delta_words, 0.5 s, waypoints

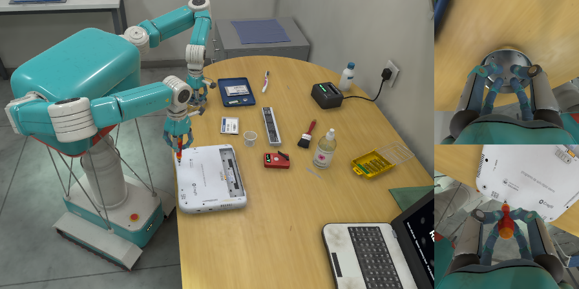R -101 795 814, -1 100 -1, -17 -1 -99, 17, tips 0 -16 121, 14 0 122, 0 14 122, -16 0 122. L -64 899 1207, 0 100 0, 16 0 -99, 22, tips 0 17 123, 17 0 123, 0 -18 124, -17 0 123. Base. Camera 1674, 2 69 72, 100 -3 0

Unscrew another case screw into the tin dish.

R down 5 ccw 1 close 15t500523485i470509478m506465471r530510480 L right 0 close 1t500500500i500500500m500500500r500500500 B500500500
